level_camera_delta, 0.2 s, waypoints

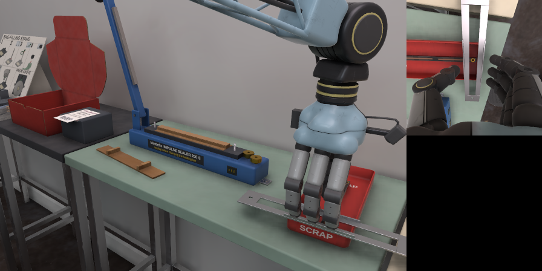R 204 308 511, 0 100 0, -56 0 -83, 63, tips 0 -45 176, 30 41 178, 0 42 178, -30 42 178. Base. Camera 382, 0 35 94, 100 0 0

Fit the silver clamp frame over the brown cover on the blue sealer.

R502504500500500499501t500500500i500501500m500501500r500500499 B500500500
